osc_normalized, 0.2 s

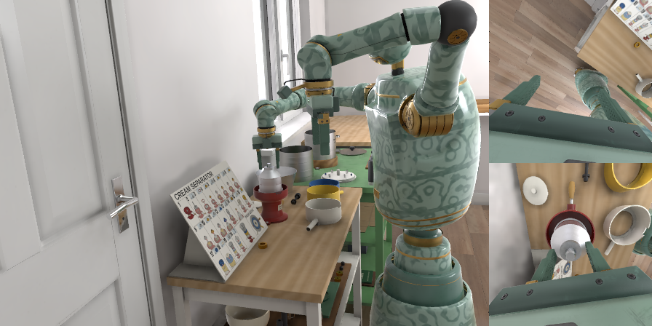R 495 -266 215, -1 -2 -100, -100 8 1, 56. L 391 380 424, 0 0 -100, 0 -100 0, 110. Base. Camera 554 1473 662, 2 -97 -24, -100 0 -8

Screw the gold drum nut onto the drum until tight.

[0.001, 0.001, 0.041, 0.000, 0.000, 0.000, -0.01, 0.000, 0.000, 0.000, 0.000, 0.000, 0.000, -1.00, 0.000, 0.000, 0.000]
